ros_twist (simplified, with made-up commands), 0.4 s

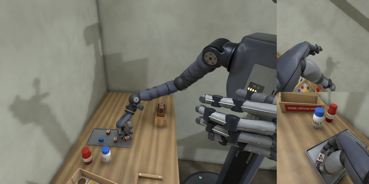R 428 -456 31, 6 37 -93, 99 -14 1, 17, tips 16 24 125, 15 67 126, 6 43 74, -10 40 66, -22 39 59. L 534 36 589, -2 -99 -14, -98 5 -21, 96, tips 15 12 123, 21 -106 124, 4 -106 125, -13 -107 122, -28 -104 102. Base. Camera 786 127 737, -52 -68 -51, -79 61 -1

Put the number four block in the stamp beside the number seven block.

right_twist: {linear: {x: 0.000, y: -0.001, z: -0.005}, angular: {x: 0.00, y: 0.00, z: 0.00}}
right_gripper: {position: 0.000}
right_thumb: {thumb_x: -0.001, thumb_y: 0.009, thumb_z: -0.002}
right_index: {index_x: 0.002, index_y: -0.017, index_z: -0.002}
right_middle: {middle_x: 0.000, middle_y: 0.000, middle_z: 0.000}
right_ring: {ring_x: 0.000, ring_y: 0.000, ring_z: 0.000}
right_little: {little_x: 0.000, little_y: 0.000, little_z: 0.000}
left_twist: {linear: {x: 0.000, y: 0.000, z: 0.000}, angular: {x: 0.00, y: 0.00, z: 0.00}}
left_gripper: {position: 0.096}
left_thumb: {thumb_x: 0.000, thumb_y: 0.000, thumb_z: 0.000}
left_index: {index_x: 0.000, index_y: 0.000, index_z: 0.000}
left_middle: {middle_x: 0.000, middle_y: 0.000, middle_z: 0.000}
left_ring: {ring_x: 0.000, ring_y: 0.000, ring_z: 0.000}
left_little: {little_x: 0.000, little_y: 0.000, little_z: 0.000}
cmd_vel: {linear: {x: 0.000, y: 0.000}, angular: {z: 0.000}}
